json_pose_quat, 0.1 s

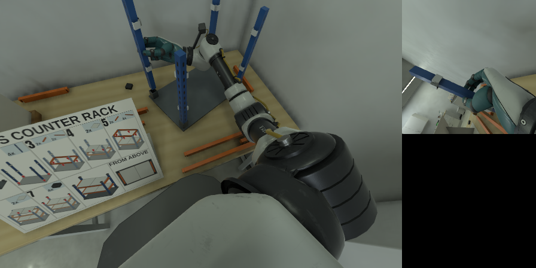R 588 -222 235, -11 96 25, 99 11 -1, 15, tips 14 31 124, 23 60 125, 6 61 124, -9 41 58, -21 38 54. Base. Head -38 57. Camera 100 -48 592, 32 -33 -89, -62 -78 7
{"arm": {"position": [0.588, -0.222, 0.235], "rotation": [0.592, -0.412, -0.454, -0.524], "gripper": 0.015, "thumb": [0.014, 0.031, 0.124], "index": [0.023, 0.060, 0.125], "middle": [0.006, 0.061, 0.124], "ring": [-0.009, 0.041, 0.058], "little": [-0.021, 0.038, 0.054]}, "base": [0.000, 0.000, 0.000], "head": [-0.671, 0.999]}

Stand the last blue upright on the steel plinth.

{"arm": {"position": [0.588, -0.223, 0.234], "rotation": [0.592, -0.412, -0.454, -0.523], "gripper": 0.000, "thumb": [0.017, 0.050, 0.117], "index": [0.022, 0.049, 0.121], "middle": [0.006, 0.053, 0.121], "ring": [-0.010, 0.041, 0.058], "little": [-0.020, 0.038, 0.054]}, "head": [-0.672, 0.996]}
